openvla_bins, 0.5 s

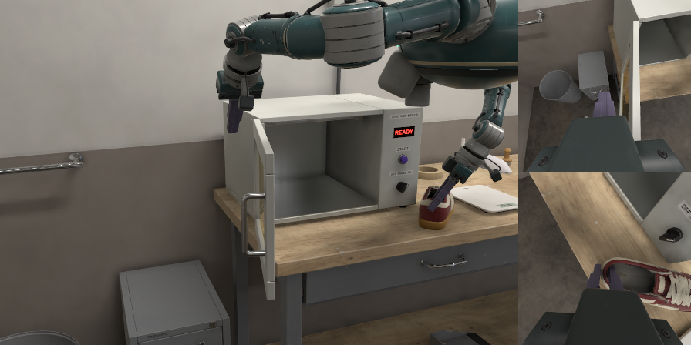R 460 87 1315, -47 79 39, 28 -28 92, 14. L -54 -94 1010, -15 59 79, 97 -8 24, 0. Camera 1400, -1 -96 -27

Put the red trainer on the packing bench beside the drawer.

128 128 128 128 128 128 166 150 158 142 126 129 127 0
